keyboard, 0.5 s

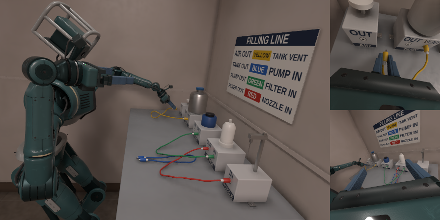R -134 90 618, 71 7 70, 69 8 -72, 110. L 110 412 1468, 73 68 -3, -3 -1 -100, 14. Base. Camera 495, 3 29 96, 100 -10 0

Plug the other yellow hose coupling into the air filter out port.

L> d11 f16 w60 q8 x14
